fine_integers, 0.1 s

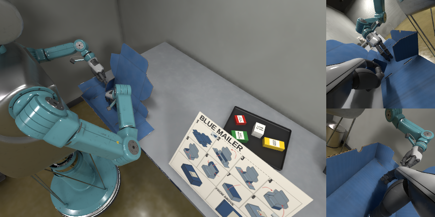R 357 -12 795, 1 3 -100, 0 100 3, 96, tips 15 -12 123, 22 106 124, 4 106 125. L 405 178 817, 3 -20 -98, -13 97 -20, 0, tips 33 -78 95, 28 -109 122, 5 -40 64. Base. Camera 98 -679 1622, 42 45 -79, 74 -68 1
35706,-1218,79519,35,31333,453,9600,1513,-1241,12295,2162,10609,12365,408,10622,12531,40514,17804,81742,-2062,31023,-3188,0,3269,-7838,9458,2829,-10888,12154,528,-3994,6368,0,0,0

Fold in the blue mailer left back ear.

35716,-1376,78610,111,31422,-40,9600,1532,-1186,12319,2155,10576,12368,274,10661,12645,42410,14397,80243,-2037,31035,-3251,0,3287,-7834,9508,2931,-11025,12100,528,-3995,6359,1,-10,-3
